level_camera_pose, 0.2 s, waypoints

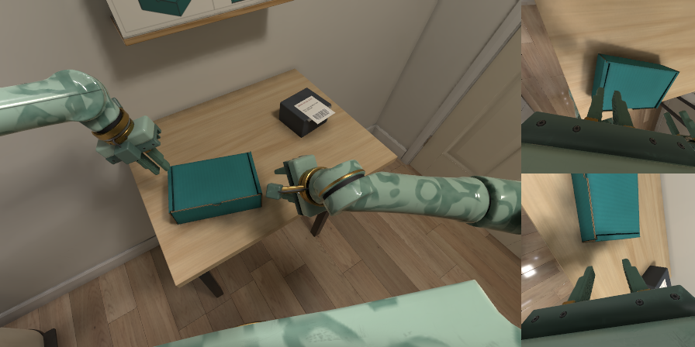R 54 492 312, -36 77 53, -29 -63 72, 49. L -231 467 342, 31 95 1, 93 -31 20, 16. Base. Head -10 55. Camera 595, 0 82 57, 100 0 0
R513623328464577553471437572049 L442617336531595501593469520016 B500500500 E500500

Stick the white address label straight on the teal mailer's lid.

R521623333457570558471429564049 L448616337526597501594474521016
